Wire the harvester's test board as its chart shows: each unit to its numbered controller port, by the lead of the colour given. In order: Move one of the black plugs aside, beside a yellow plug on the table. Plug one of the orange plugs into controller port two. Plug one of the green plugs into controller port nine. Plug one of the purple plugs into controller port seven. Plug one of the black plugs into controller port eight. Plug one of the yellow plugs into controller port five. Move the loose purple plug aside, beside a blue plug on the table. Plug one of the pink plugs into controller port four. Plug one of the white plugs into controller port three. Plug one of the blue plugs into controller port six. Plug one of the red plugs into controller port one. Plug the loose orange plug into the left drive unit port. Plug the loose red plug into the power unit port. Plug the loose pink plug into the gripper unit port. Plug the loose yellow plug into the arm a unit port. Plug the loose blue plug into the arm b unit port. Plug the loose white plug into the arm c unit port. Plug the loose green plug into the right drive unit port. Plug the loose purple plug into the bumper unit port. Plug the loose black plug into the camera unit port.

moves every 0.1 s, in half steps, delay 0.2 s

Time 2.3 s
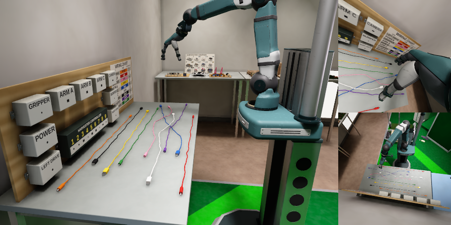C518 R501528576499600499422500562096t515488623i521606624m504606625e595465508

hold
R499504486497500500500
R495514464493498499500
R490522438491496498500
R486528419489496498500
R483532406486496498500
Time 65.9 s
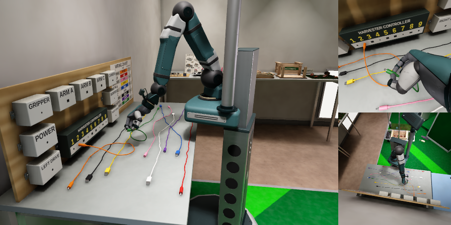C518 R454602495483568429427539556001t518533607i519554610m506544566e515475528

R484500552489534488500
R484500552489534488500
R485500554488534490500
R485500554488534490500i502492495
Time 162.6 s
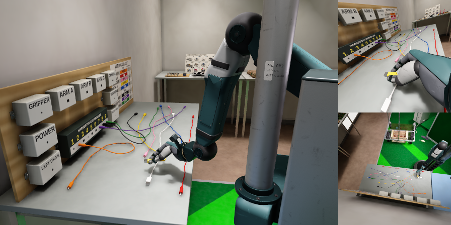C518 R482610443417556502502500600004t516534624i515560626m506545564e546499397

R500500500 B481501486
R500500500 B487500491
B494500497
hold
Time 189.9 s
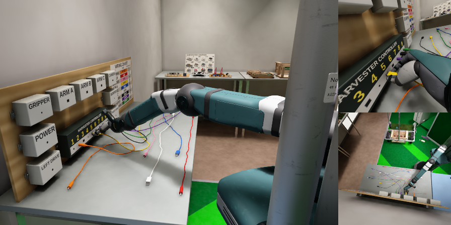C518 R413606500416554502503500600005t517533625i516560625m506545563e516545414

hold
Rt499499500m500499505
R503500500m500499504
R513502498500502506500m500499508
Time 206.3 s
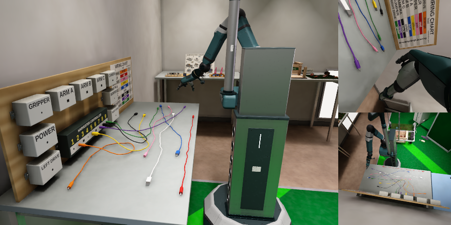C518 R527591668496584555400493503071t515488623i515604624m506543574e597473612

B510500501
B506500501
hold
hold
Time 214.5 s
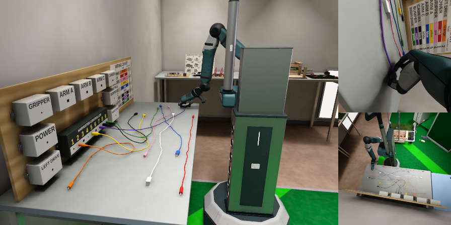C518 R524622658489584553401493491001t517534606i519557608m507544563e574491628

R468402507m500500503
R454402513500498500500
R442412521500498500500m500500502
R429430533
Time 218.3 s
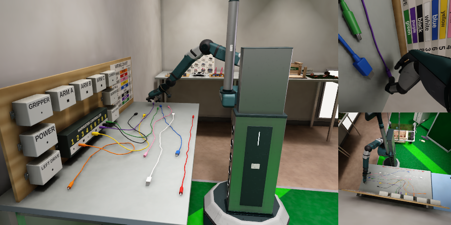C518 R466618683487584553401493487016t517524606i517567608m507544573e559514633

R578486443500496500500
R581490443
R581490440498496499500
R579494442498496499500
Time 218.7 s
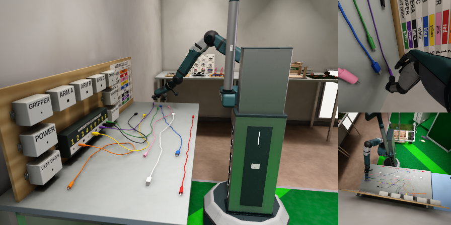C518 R479613673485583553401492485015t518526606i517568608m507544574e565501628

R571502448498496499500
R546524466
R519540484
R504532495
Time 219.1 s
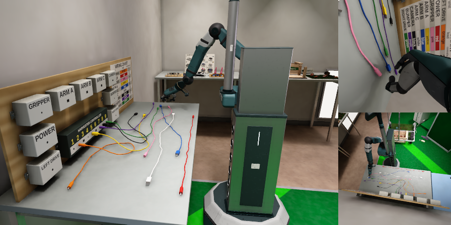C518 R495612660484583553402492482015t518526606i517568608m507544574e571491623

R500512500
hold
hold
R493518505
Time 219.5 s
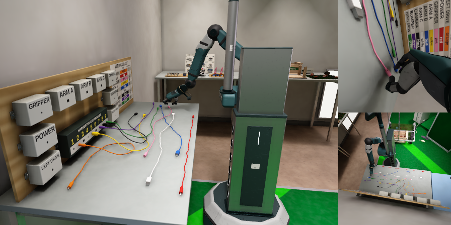C518 R498618658484584552402493482015t518526606i517568608m507544574e569494624

R488532508
R492532506
R497524503
R500512500
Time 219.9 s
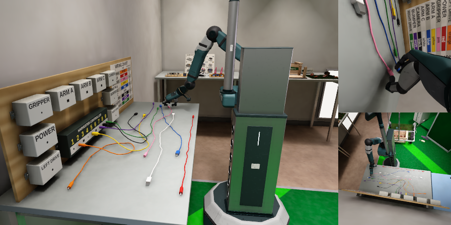C518 R496622659484584552402493482015t518526606i517568608m507544574e566498626

hold
hold
Rt501504501i501495500
hold
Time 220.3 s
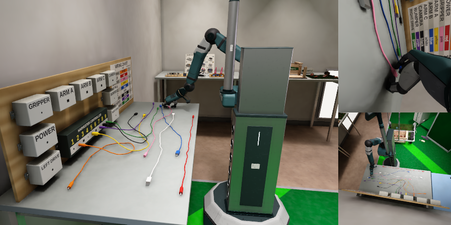C518 R496624659485584552402493482014t517526606i517568608m507544574e565499626

Ri500495500
Rt501503500i500495500
Ri500495500
Rt501498500i501495500
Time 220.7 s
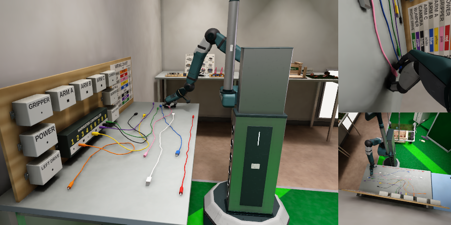C518 R496624659485584552402493482008t516529606i518562608m507544574e565499626

Ri501495500
Ri501495500
Ri501495500
Ri500495500
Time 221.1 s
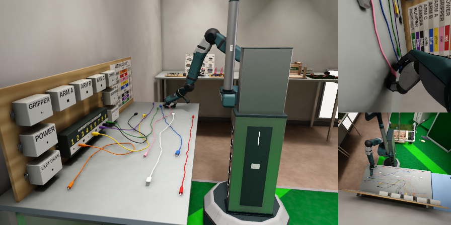C518 R496624659484584552402493482007t517529606i519558608m507544574e565499626

Ri500499500
Rt501503500i500498499m500500499
Rt501505499i501497498m500500497
Rt501506498i501495497
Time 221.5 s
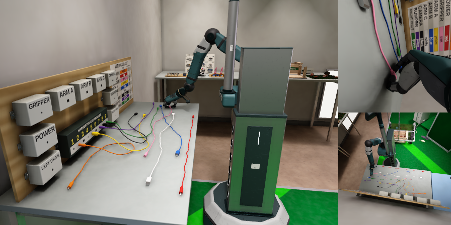C518 R496624659484584552402493482005t517528606i519554608m507544574e565499626

Rm500500497
Rt501504498i501494497m500500497
Rm500500497
Rm500500497
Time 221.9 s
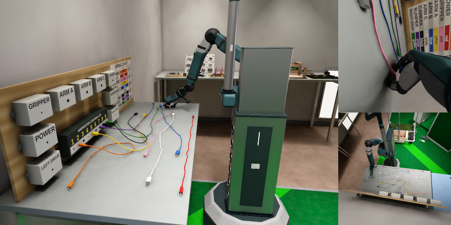C518 R496624659484584552402493482002t517532606i519555608m507544571e565499626

hold
Rm500500497
hold
Rm500500497
hold
Rm500501498
hold
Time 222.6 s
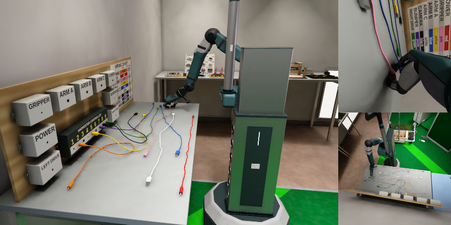C518 R496624659484584552402493482002t517532606i519555608m507544565e565499626

R500500500
R500492500
R500474500501498498500
R500452497503496497500t500501498i501494497m500500499
R498444493506490490500t499499499i500496498m499500500
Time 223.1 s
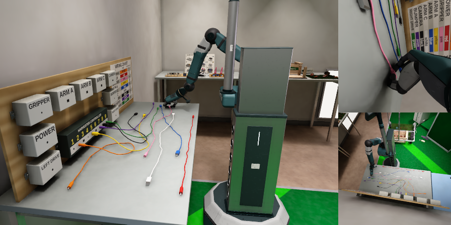C518 R496623659484584552402493482002t518533607i519555608m507545564e565499626

R495452490512482484500m500500501
R492460488514478481500i500496498m500500503
R492466488514476478500
R491466487514476478500
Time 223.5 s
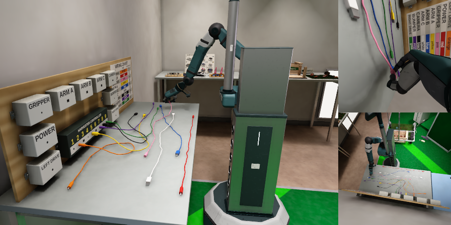C518 R495613658486582555403501474003t517531606i519554608m506545564e571491622

R492468485513474479500
R492468485513474479500
R492468488513474479500
R492468488511474481500
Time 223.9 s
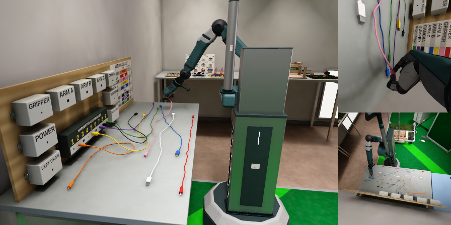C518 R494606655488578561411519458003t517531606i519554608m507545566e574487619

R493470486511474481500
R493470486511472481500
R493468486511472481500
R493468486510472482500
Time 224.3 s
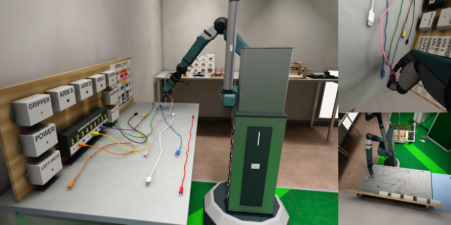C518 R492599653486574566425536444003t517531606i519554608m507545566e576484616

R495468488510472482500
R495476490507478485500
R498488496
hold
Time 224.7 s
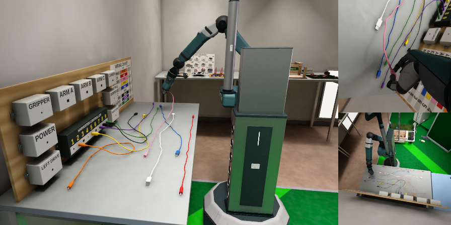C518 R490592650482570569444550434003t517531606i519554608m507545566e578482614

hold
hold
hold
B499500500
R500500500 B493500498
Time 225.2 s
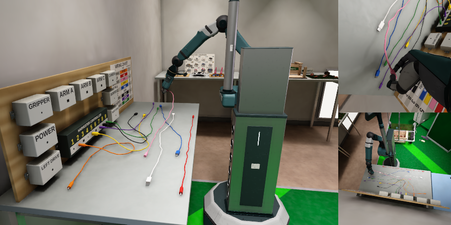C518 R490590649481570569449553432003t517531606i519554608m507545566e578482614

B484500494
B475500491
B468500489
B460501486
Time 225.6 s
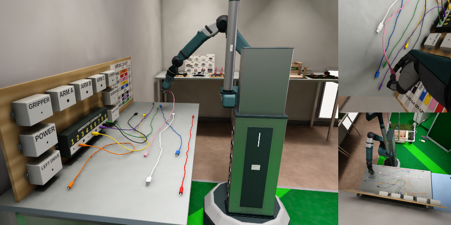C518 R490590646482570569448553433003t517531606i519554608m507545566e578482611

B453501483
B447501482
B442501481
R502500501 B437501478
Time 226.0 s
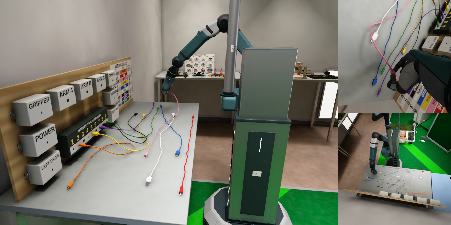C518 R491590634485570570445553435003t517531606i519554608m507545566e577482597

B433501477
B431502476
B429502475
B429502477
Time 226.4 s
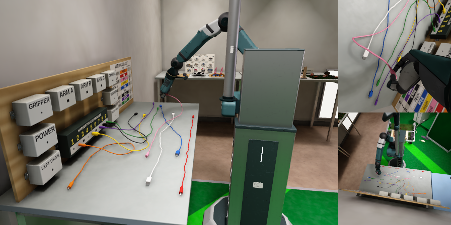C518 R490590616489570571441553439003t517531606i519554608m507545566e574482573

B429502477
B430501477
B432501478
B436501478
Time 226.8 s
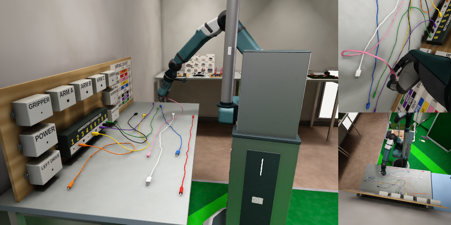C518 R488590596495570571436553443003t517531606i519554608m507545566e569482547

B441501478
B446501481
B452501483
R498500499 B458501486
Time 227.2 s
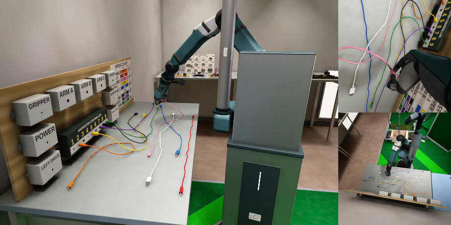C518 R485590578499570571433553448003t517531606i519554608m507545566e562482523

B466501489
B474501492
B482500495
B490500498
